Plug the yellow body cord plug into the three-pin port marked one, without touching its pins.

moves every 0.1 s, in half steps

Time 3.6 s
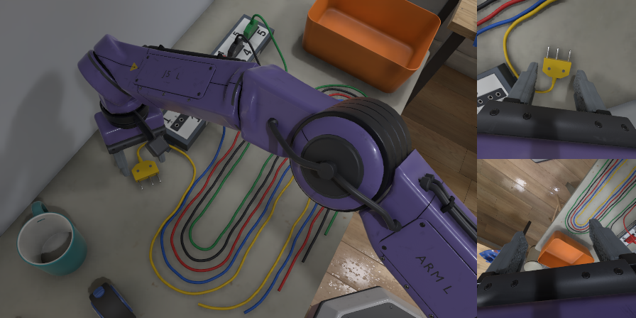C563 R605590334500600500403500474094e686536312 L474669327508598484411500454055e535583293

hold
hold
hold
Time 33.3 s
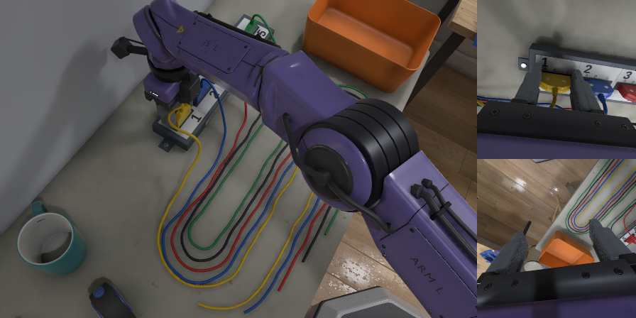C563 R606590334500600500403500474094e686536312 L487668353504600498551499586044e537588295

hold
hold
L500520500
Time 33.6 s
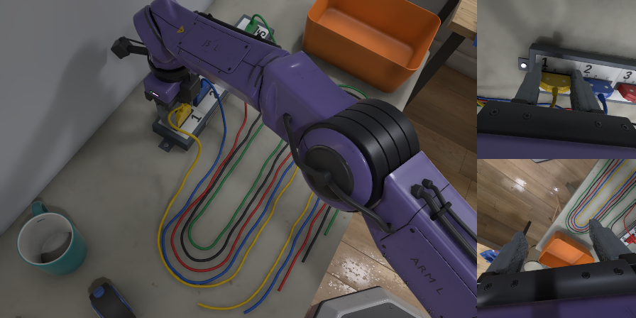C563 R606590334500600500403500474094e686536312 L487668353504600498551499586044e537588295

L500508500e512486506
L500502500
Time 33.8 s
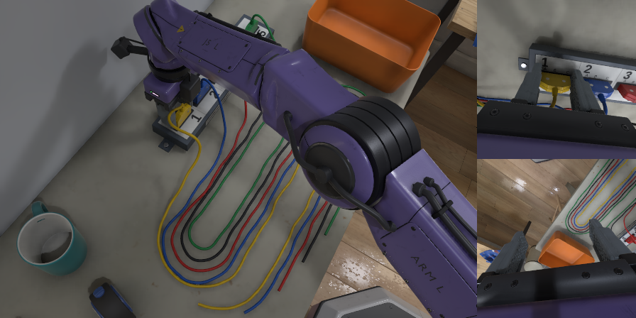C563 R605590334500600500403500474094e686536312 L487668353504600498551499586044e537587295

L500496500
L500496500500500500500
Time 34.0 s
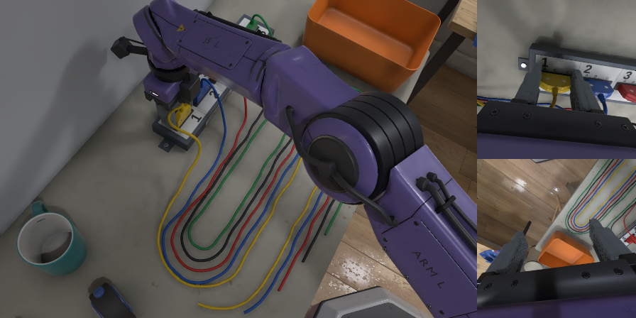C563 R605590334500600500403500474094e686536312 L487668353504600498551499586044e538586296

hold
hold
hold
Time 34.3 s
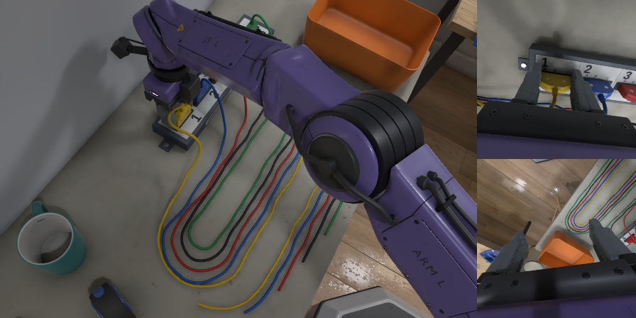C563 R605590334500600500403500474094e686536312 L487668353505600498551499586044e538585296

L500496500500500500510
L500496500500500500509
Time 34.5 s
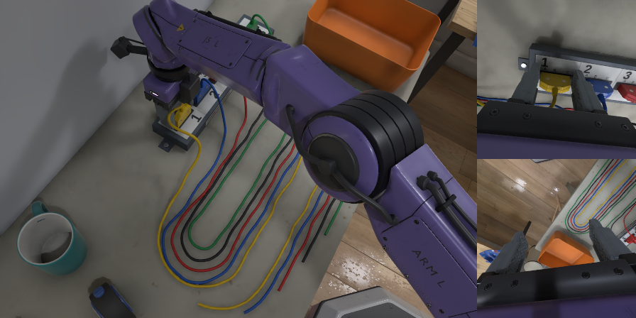C563 R605590334500600500403500474094e686536312 L487668354504600498551499586054e538585296

hold
hold
L500492500
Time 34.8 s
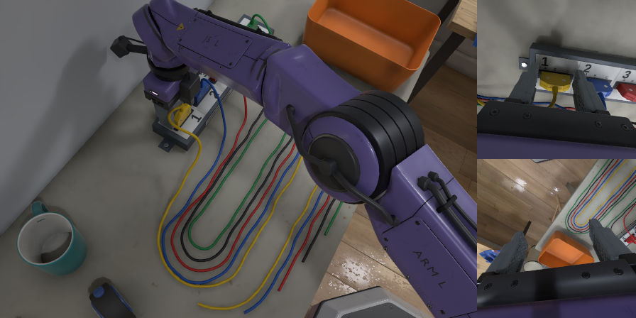C563 R605590334500600500403500474094e686536312 L487668353505600498551499586053e538585296

L498476501
L500452500498500501500
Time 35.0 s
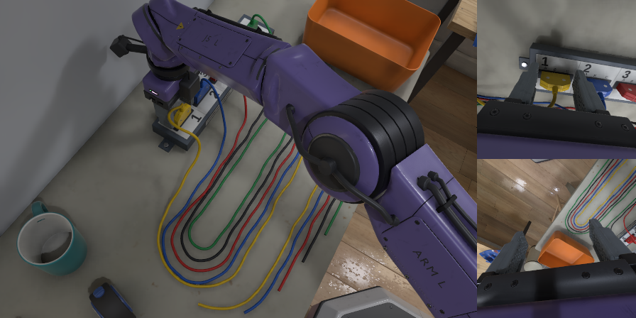C563 R605590334500600500403500474094e686536312 L487667354505600498551499586053e538585296

L502432499
L509410495
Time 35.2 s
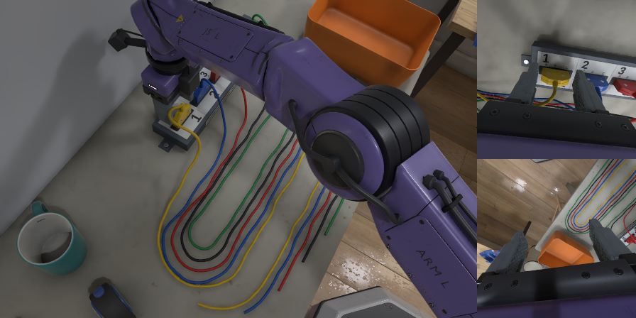C563 R605590334500600500403500474094e686536312 L487663354504600498551500586053e539582296

L517394489
L524384486
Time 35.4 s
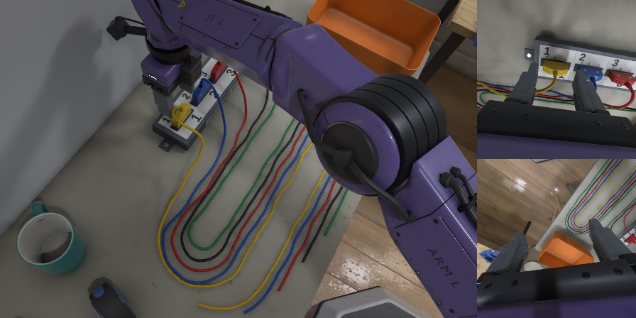C563 R605590334500600500403500474094e686536312 L488656353504600498551500586053e540576295

L526384482
L527398483
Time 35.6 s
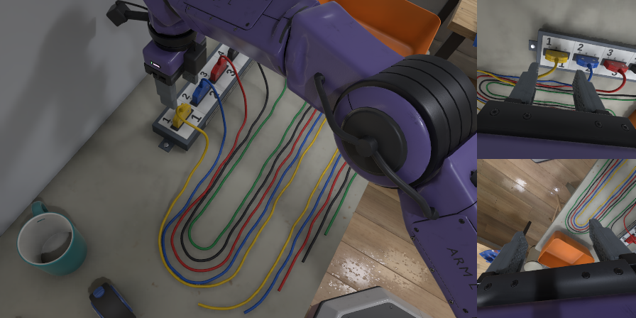C563 R605590334500600500403500474094e686536312 L490647352504600498551500586053e542568293

L523416487
L515442490e520458489
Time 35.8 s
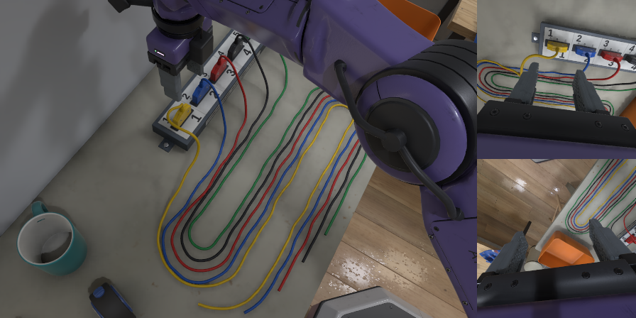C563 R605590334500600500403500474094e686536312 L492640351504600498551500586053e544562292

hold
L505486496
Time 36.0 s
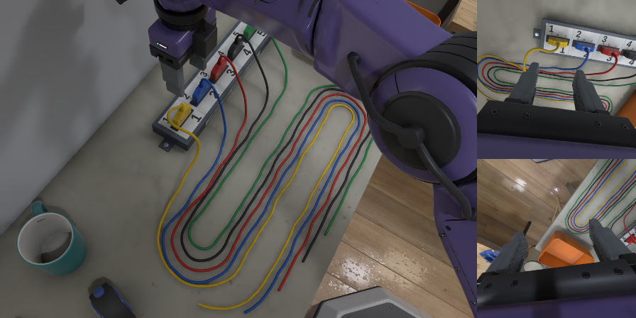C563 R605590334500600500403500474094e686536312 L493636350504600498551500586053e545560291

hold
hold
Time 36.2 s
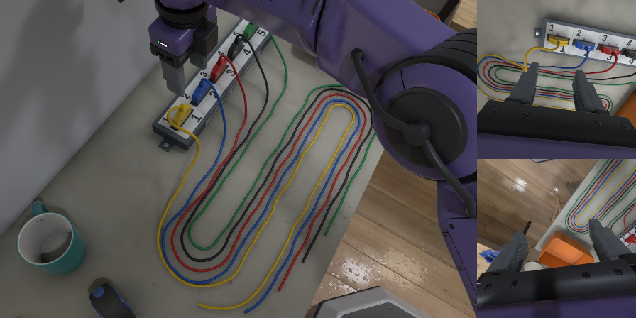C563 R605590334500600500403500474094e686536312 L493635350504600498551500586053e545559291

hold
hold
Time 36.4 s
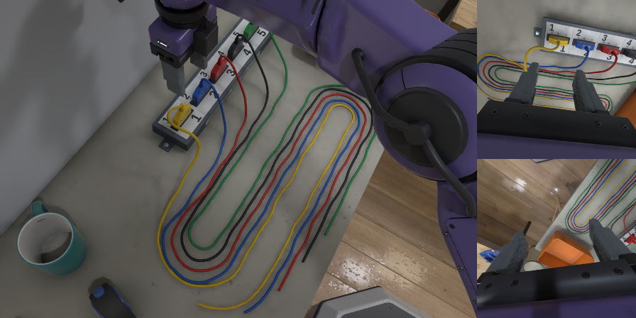C563 R605590334500600500403500474094e686536312 L493635350504600498551500586053e545559291

hold
hold
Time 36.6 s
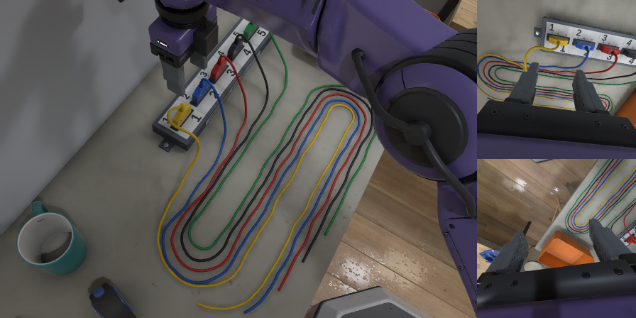C563 R605590334500600500403500474094e686536312 L493635350504600498551500586053e545559291

hold
hold
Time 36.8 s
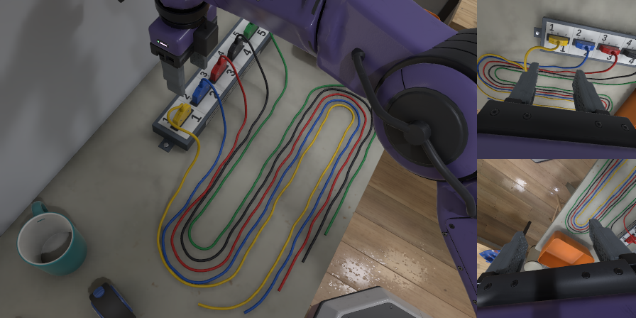C563 R605590334500600500403500474094e686536312 L493635350504600498551500586053e545559291

done
